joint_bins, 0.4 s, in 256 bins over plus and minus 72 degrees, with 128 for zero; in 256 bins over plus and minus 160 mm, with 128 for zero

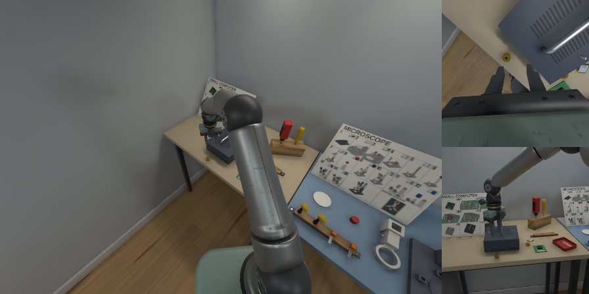R joints -13 45 1 78 -1 57 9, 642 146 132, 0 0 -100, 9 -100 0, 40. Torso joints 587. Head -5 46. Camera 12 144 740, 69 -6 -72, -8 -100 0

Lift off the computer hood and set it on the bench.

132 136 113 109 141 139 175 92 128 128 128
